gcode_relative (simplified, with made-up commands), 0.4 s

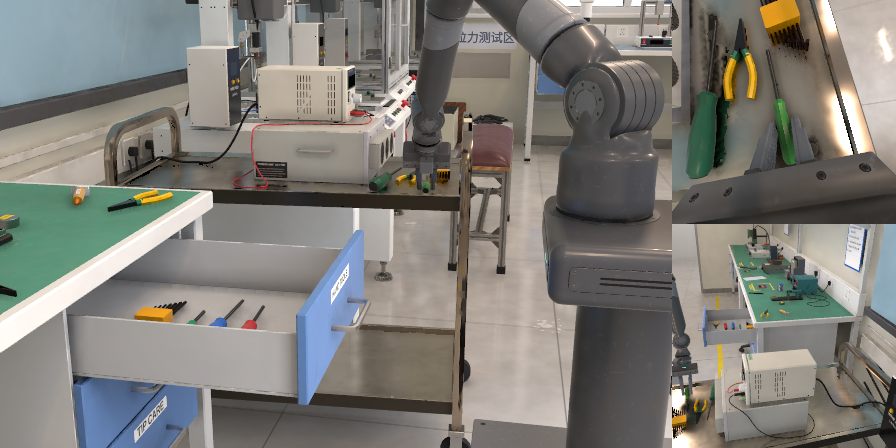R 402 -605 80, 5 -53 -84, -100 -9 0, 22. Camera 200 1349 520, 21 -94 -27, -98 -21 0

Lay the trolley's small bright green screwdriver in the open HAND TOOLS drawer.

G91 G1 X-0.6 Y3.8 Z9.0 A0.0 B0.0 C0.0 S0.1
